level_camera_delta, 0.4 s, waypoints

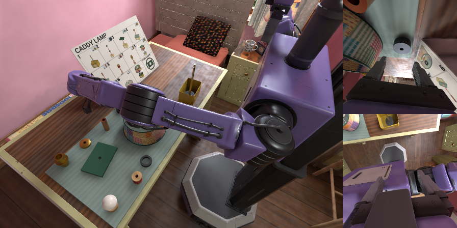R 343 270 600, 0 100 0, 46 0 89, 94. L -205 595 571, 43 79 43, -70 0 71, 71. Base. Camera 1436, 4 77 64, 100 -5 0

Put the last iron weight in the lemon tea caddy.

R500500500 L502544501500500500500
